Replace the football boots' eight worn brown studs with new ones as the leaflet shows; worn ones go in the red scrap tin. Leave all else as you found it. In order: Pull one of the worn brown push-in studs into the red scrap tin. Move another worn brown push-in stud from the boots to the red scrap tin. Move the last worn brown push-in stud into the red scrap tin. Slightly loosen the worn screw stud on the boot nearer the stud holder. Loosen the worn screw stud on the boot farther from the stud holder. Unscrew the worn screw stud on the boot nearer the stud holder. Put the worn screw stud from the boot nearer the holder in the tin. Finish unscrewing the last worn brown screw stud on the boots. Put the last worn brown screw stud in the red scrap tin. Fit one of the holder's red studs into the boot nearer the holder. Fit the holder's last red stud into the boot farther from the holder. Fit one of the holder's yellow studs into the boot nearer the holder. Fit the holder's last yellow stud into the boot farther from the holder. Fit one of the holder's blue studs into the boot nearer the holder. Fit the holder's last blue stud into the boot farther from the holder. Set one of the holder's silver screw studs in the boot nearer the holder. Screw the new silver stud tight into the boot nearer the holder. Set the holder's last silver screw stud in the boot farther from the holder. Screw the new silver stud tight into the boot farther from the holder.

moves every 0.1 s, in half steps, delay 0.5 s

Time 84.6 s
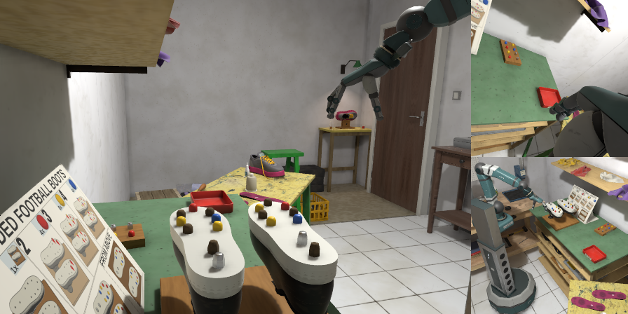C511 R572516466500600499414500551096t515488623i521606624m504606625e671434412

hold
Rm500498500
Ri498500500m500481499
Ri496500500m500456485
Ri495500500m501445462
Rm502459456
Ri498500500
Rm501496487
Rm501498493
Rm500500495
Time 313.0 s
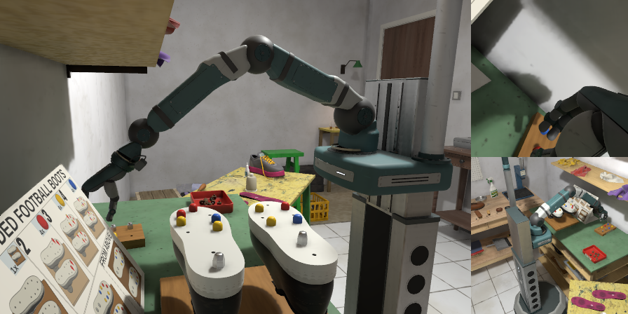C511 R412581456500600500403500477023t515528625i524566625m506565626e512478483

hold
R500518500
R500536500
R498546499
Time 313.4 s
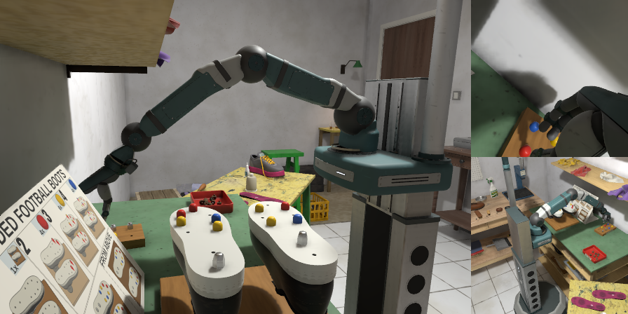C511 R408583460500600500402500479023t515528625i524566625m506565626e508484485

R498542499
R500536500
R502528501
R500516500
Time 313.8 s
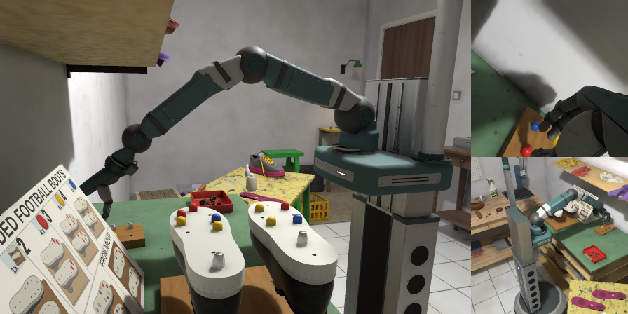C511 R408586460500600500402500479023t515528625i524566625m506565626e508485485

hold
hold
Rt500507500i500495500m500494500
hold
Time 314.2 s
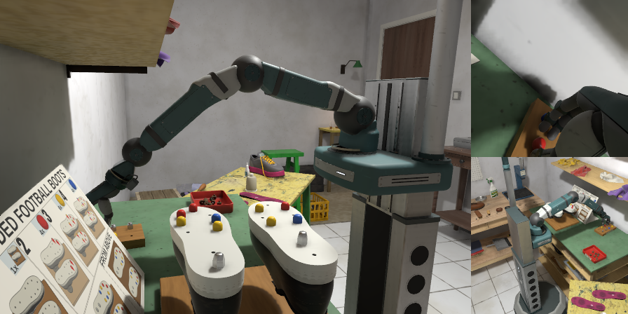C511 R407594460500600500402500479023t515528625i524566625m506565626e506490485

Ri500495500m500494499
Rt500507499i500495500m500494499
Rt500507499i500495500m500499499
Rt500502499i500495500
Rt500504499i499499499m500498499
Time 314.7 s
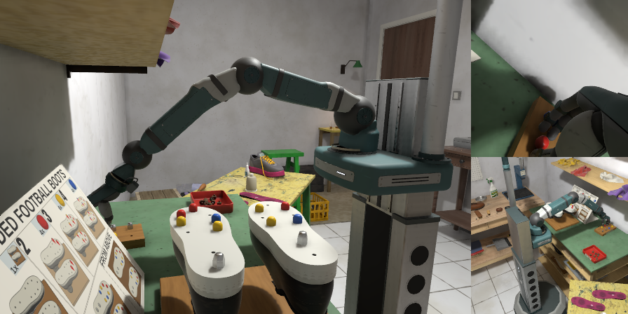C511 R407595460500600500402500479022t515528625i524565625m506564626e505492485

Rt501508497i499497498m500495498
Rt501512496i499496498m500493498
hold
hold
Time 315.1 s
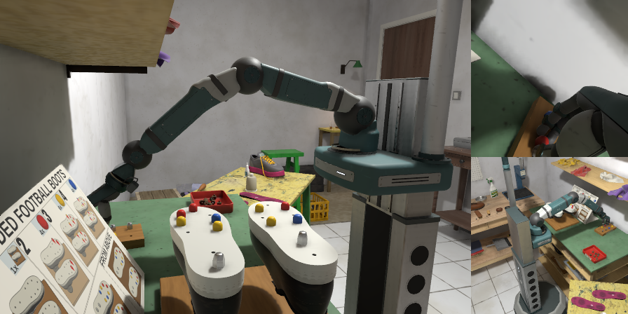C511 R407595460500600500402500479011t515534625i524559626m506559626e505492485

R500496500
R500488500
R500476500
R504466499
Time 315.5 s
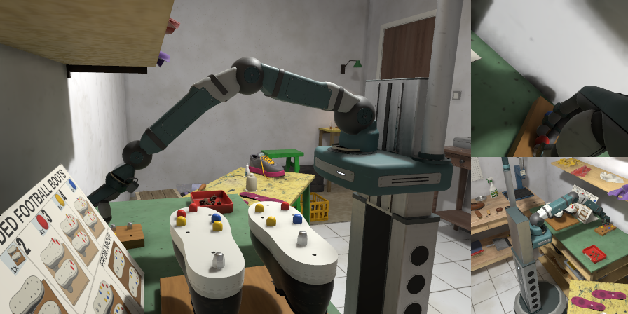C511 R407595460500600500402500479010t515535624i524559625m506559625e505492485

R528464492500498500500
R557464484500494500500
R581458477500492500500
R592454472500492500500
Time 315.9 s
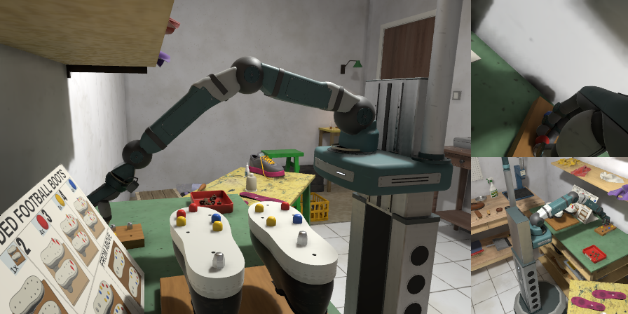C511 R407594460500600500402500479009t515535624i524559625m506559626e506491485

R596454467501490498500
R599454466501490498500
R599452464501488498500
R599452466501488498500
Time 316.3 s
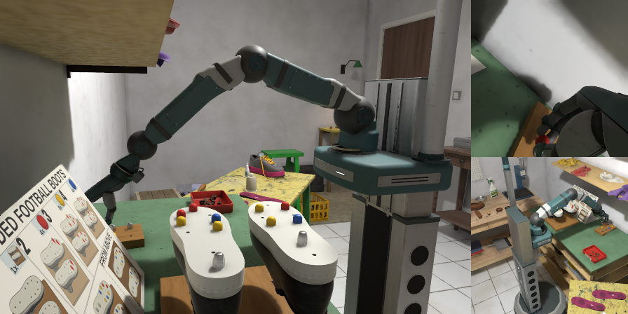C511 R411588458500600500402500478009t515535624i524559625m506559626e509482484

R599452464501488498500
R599454464501488498500
R599454466501486498500
R601452466501486498500
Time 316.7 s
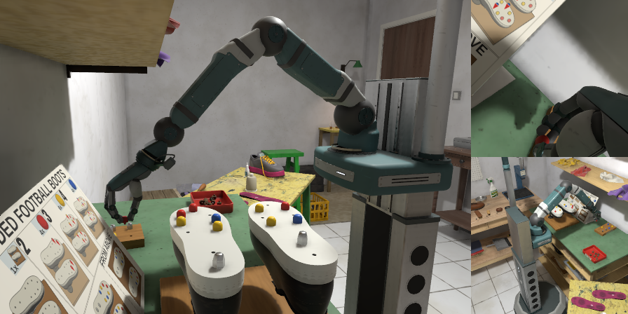C511 R432578452499600500404499471009t515535624i524559625m506559626e521465482

R602452467501486498500
R602454467501484498500
R602454469501484498500
R602454469501484498500t501509497i499495498m499493496
